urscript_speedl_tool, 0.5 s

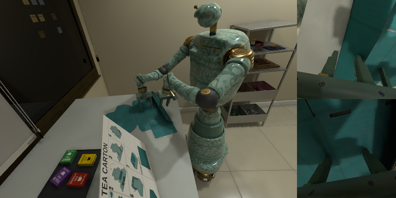R -93 614 836, 9 95 -31, 96 0 28, 70. L 36 578 797, -21 97 14, -94 -16 -29, 38. Base. Camera 631, -7 54 84, 99 13 0

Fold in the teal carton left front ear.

speedl(in_tool([0.000, 0.000, 0.000, 0.00, 0.00, 0.00]), a=5) # right
rq_move(93) # right
speedl(in_tool([0.107, -0.121, -0.034, -0.34, 0.21, 0.06]), a=5) # left
rq_move(166) # left
set_base([0.000, 0.000, 0.000])
